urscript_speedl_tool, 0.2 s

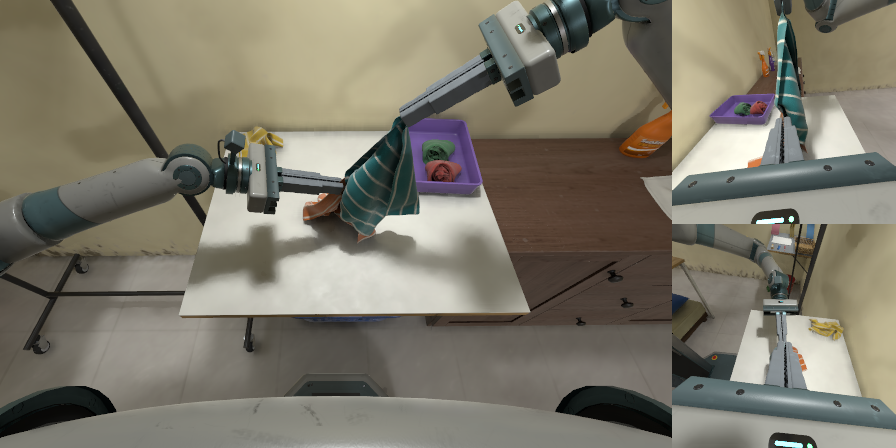R 110 273 379, -77 64 3, 4 0 100, 2. L -2 444 388, 93 34 16, 17 0 -99, 3. Base. Head 0 56. Camera 1447, 0 83 56, 100 0 0

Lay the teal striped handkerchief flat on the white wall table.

speedl(in_tool([-0.022, -0.002, -0.009, 0.00, 0.00, 0.00]), a=5) # right
rq_move(255) # right
speedl(in_tool([0.000, -0.009, -0.025, 0.00, 0.00, 0.00]), a=5) # left
rq_move(247) # left
set_base([0.000, 0.000, 0.00])
set_head([0.00, 0.00])
